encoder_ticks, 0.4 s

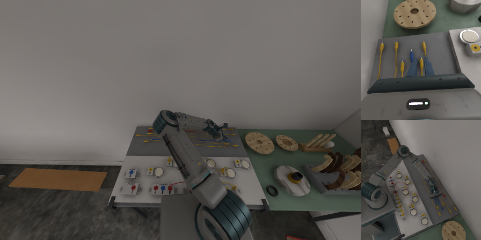R joints -34 74 -58 107 21 25 80, 522 -237 59, -8 -73 -68, -99 10 0, 17. Torso joints 569. Base. Camera 5 144 785, 72 -5 -69, -7 -100 0
1664,2895,1384,3263,2286,2328,2960,17,569,0,0,2048

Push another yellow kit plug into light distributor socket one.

1684,2943,1405,3227,2306,2331,2987,17,569,0,0,2048
